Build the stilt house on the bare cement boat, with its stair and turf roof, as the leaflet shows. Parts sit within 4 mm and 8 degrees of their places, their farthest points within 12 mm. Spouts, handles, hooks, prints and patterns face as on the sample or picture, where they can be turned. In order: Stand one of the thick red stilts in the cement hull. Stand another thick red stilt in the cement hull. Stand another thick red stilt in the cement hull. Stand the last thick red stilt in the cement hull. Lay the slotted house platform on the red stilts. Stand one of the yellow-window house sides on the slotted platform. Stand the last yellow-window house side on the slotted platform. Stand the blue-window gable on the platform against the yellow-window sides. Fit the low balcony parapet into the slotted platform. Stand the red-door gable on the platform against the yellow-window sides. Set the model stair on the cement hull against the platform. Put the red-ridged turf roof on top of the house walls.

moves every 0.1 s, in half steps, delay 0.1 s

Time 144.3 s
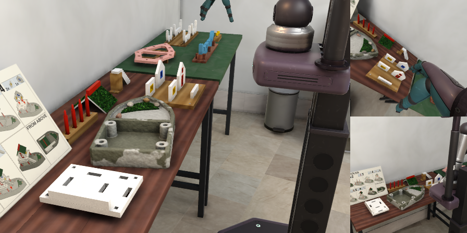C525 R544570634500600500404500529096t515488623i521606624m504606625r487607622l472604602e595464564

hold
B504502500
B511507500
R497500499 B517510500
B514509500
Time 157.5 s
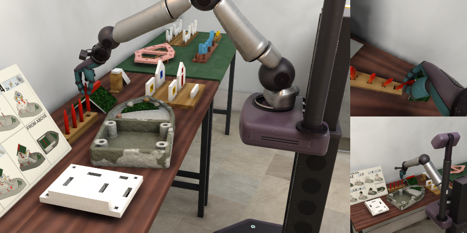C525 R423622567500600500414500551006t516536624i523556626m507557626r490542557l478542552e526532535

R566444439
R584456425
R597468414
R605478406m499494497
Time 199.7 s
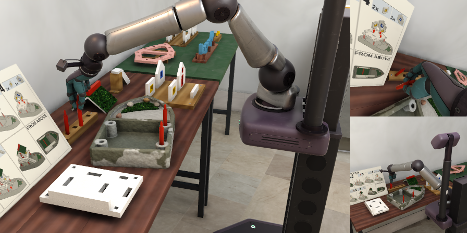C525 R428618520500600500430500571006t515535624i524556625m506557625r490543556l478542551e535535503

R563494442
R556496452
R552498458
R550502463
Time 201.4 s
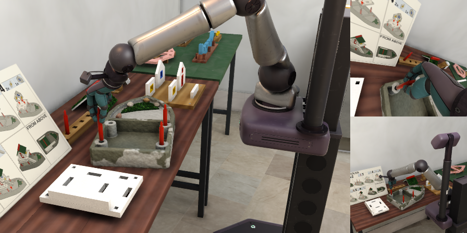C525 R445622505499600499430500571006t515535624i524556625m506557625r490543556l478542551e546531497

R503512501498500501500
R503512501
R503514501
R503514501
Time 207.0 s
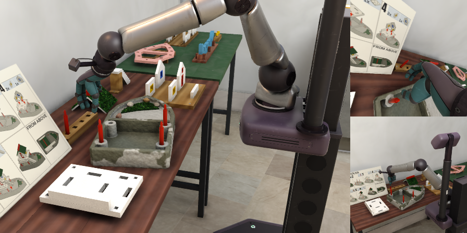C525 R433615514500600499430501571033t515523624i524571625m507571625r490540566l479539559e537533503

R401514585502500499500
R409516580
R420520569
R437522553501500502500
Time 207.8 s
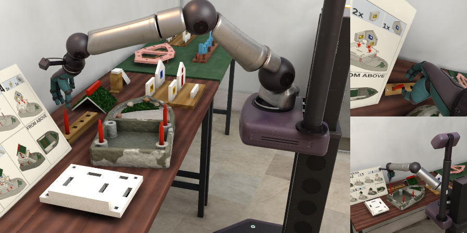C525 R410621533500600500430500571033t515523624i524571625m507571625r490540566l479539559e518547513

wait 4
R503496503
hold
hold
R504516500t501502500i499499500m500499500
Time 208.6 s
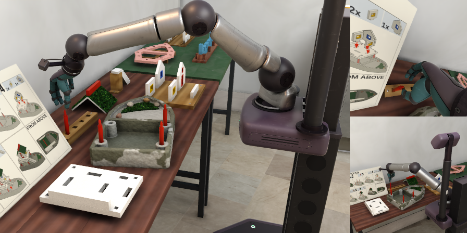C525 R410621533500600500430500572033t515523624i524571625m507571625r490540566l479539559e518547513

R504534500t501507499i499497499m499497499r500500498l500500499
R506558500t500504500i500496500m500496500r500499500l500500501
R507568501t500503501m500496501r500500501
R507566501t500498501i500500501m500500501r500500501l500500501
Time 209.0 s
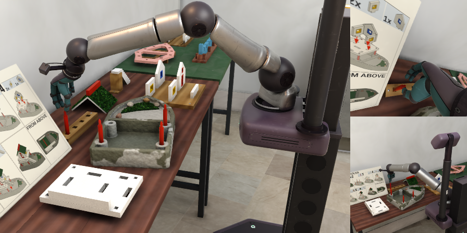C525 R410627533500600500430500572025t515527624i524568625m506568625r490540565l479539559e517550512

R507554501t500503500i500499500m500499500l500500499
R504534500t500499500i499500500l500499500
Rt500504499i500498499m500497499r500500499l500500499
Rt500508498i500496499m500495499r500500497l501500498
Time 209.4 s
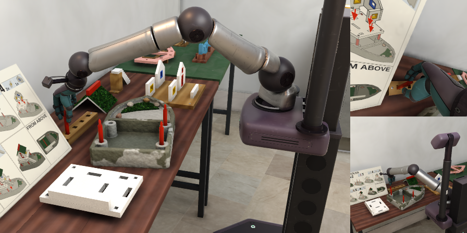C525 R411635533500600500430500572024t515528624i523567625m506567625r490540566l478539560e515552511

Rt500504500i500496500m500496500r499500500l501500500
Rm500496501r500500501
Rt500500501i500497501m500497501
Rt500502500i500496500m500495500
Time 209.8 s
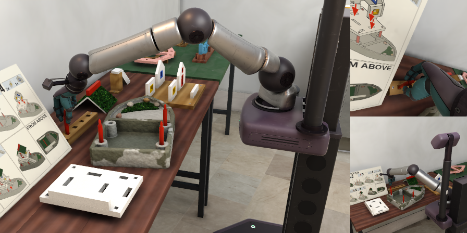C525 R411636533500600500430500572015t515532624i523563625m506561625r490540566l479539559e515552510

Rt500503500i500495500m500495500
Rt500503500i500495500m500495500
Rt500499500i500495500m500499500
Ri500495500
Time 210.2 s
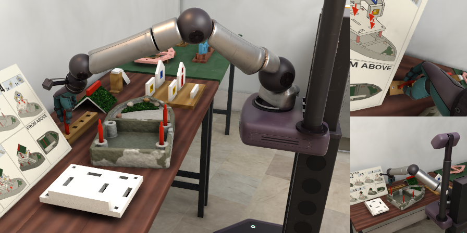C525 R411636533500600500430500572009t515534624i524558626m506557626r490540566l479539559e515552510

Rt500503499i500499499m500498499
Rt501509498i500499499m500495498r500500498l500500499
Rr500500497l500500497
Ri499497499
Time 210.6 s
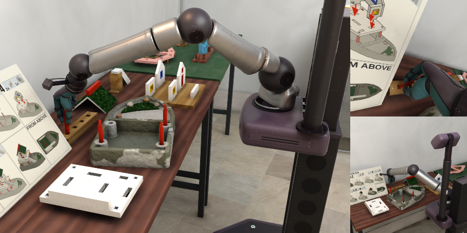C525 R411636533500600500430500572007t515534624i524557625m507556625r490540565l479539559e515552510

Rt500508498r500500497l501500497
Rr500500497
Ri499496499m499495498l501501498
Rr500500497l500501498
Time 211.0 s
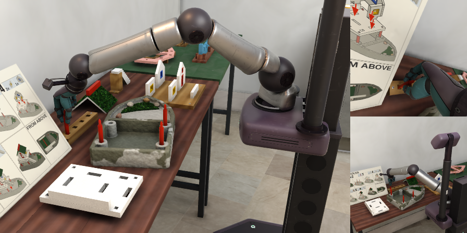C525 R411636533500600500430500572007t515535624i524557625m507556625r490540561l479539555e515552510

Rl500500498
R503496501t501509497i499496498r500501497l500500498
R503484501l500501498
R503470503
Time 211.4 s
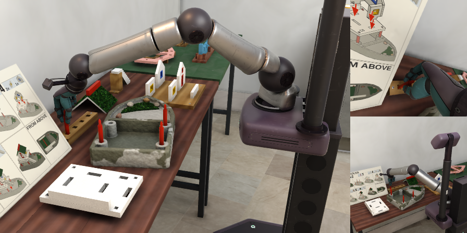C525 R411635533500600500430500572006t515535624i523557625m506555625r491541558l479540552e515552511

R503452503r499501499
R505442502i499495499l500501499
R519436503m500495498r499501499
R538436504t500510497i499495498r500501499
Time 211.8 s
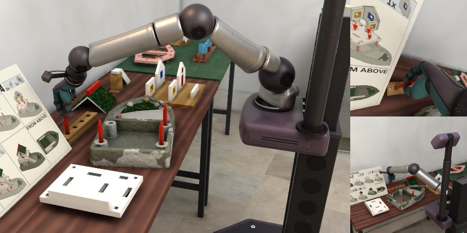C525 R411628533500600500430500572006t516535624i523557626m506556625r490542557l478541551e518548511

R571442510
R598450514r500501499
R614462516m500494497
R616472516
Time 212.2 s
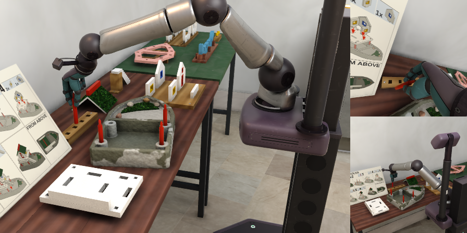C525 R424619535499600500430500571006t515535624i523557625m506556625r490543556l478542551e529536511

R605482514
R591490513
R578496512
R569500511
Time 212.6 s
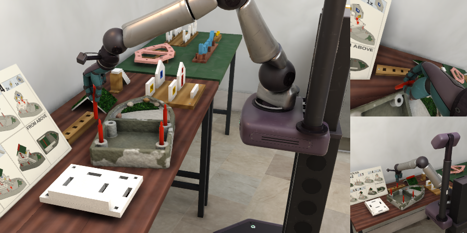C525 R439617537499600500430500571006t515535624i523557625m507555625r490543556l478542551e540527510

R558506509
R546510507
R530510505
R518506501
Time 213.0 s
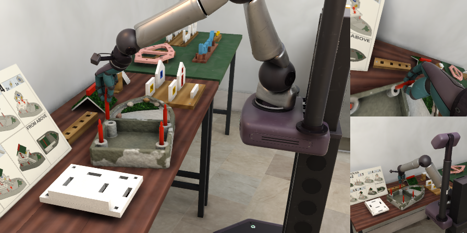C525 R447619538500600500430500571006t515535624i523557625m507555625r490543556l478542551e545524510

hold
hold
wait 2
R503500501
R501504502502500499500
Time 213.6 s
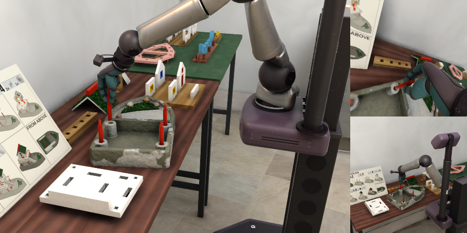C525 R447619538500600500430500571006t515535624i523557625m507555625r490543556l478542551e546524510

R501506502
R501508502
R503508501502500499500
R503508501
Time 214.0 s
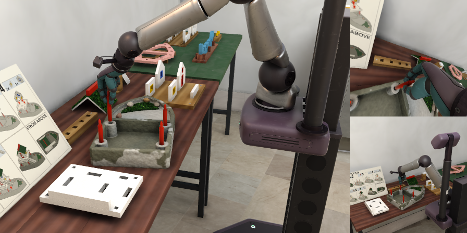C525 R447620538500600501430500571006t515535624i523557625m507555625r490543556l478542551e545525510

R503510501502500499500
R503512503
R503512503
R503512503
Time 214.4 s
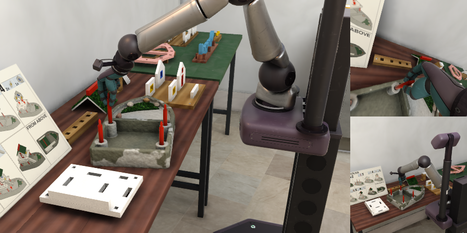C525 R447622538501600502430499571006t515535624i523557625m507555625r490543556l478542551e544526509

R503512501
R503512501
R503514501
R503516501
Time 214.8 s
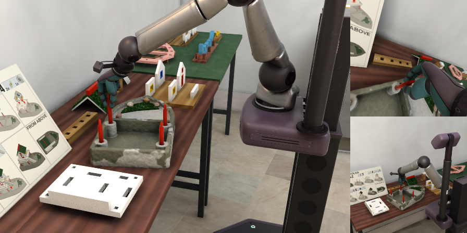C525 R447624538500600502430499571006t515535624i523556625m507555625r490543556l478542551e544526508

R504516500
R504518500
R506520500
R504522500
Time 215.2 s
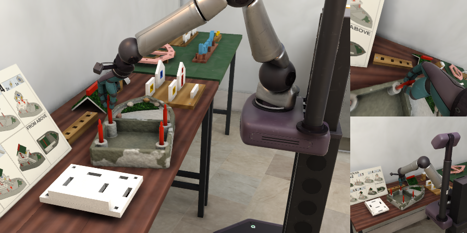C525 R447625538500600502430499571006t515535624i523556625m507555625r490543556l478542551e543527508

R504522500
R504522500
R504522500
R504524500
